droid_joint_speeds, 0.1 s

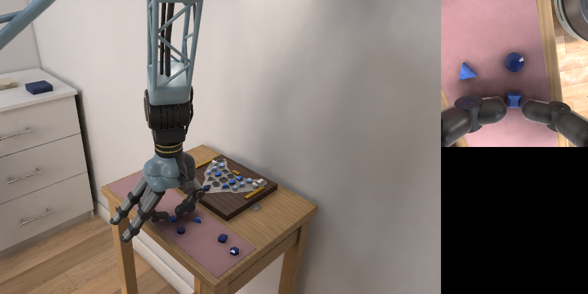R joints 18 48 32 118 -54 30 -102, 622 81 895, 0 0 -100, -92 39 0, 15, tips 0 -21 158, 30 119 162, 0 18 161, -30 125 157. Torso joints 614. Camera 155 -405 1449, 70 53 -48, 61 -79 3

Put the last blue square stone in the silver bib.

[-0.01, 0.02, -0.03, -0.01, -0.02, -0.02, 0.01, 0.93, 0.000, 0.000, 0.000, 0.000, -0.016, 0.016, 0.000, -0.005, -0.010, 0.000, -0.020, 0.007, 0.000]
